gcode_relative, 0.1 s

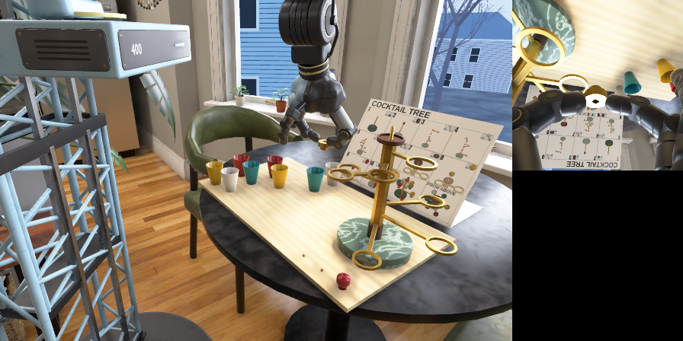R 516 180 260, 18 33 -93, -81 59 5, 21, tips 0 -25 158, 30 95 176, 0 19 161, -30 108 170. Base. Camera 452 -563 513, -11 91 -41, 99 12 -1

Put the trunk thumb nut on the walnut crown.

G91 G1 X5.7 Y-3.0 Z7.3 A0.0 B-0.1 C2.0 S6.0
